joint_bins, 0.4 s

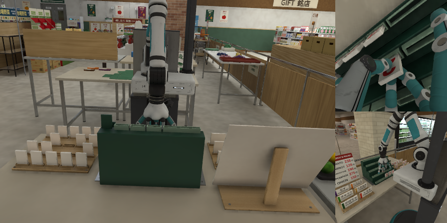R joints -5 24 126 0 30 4, 475 36 93, 0 0 -100, 100 1 0, 6, tips 0 -11 146, 91 -30 145, 7 9 146, -6 9 146, -89 -29 145. Torso joints 714. Base. Camera 1388 75 531, -94 1 -34, -1 100 4

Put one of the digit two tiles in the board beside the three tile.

128 128 128 128 128 128 14 128 122 131 128 128 128 132 133 131 124 133 131 128 128 128 128 128 128 128
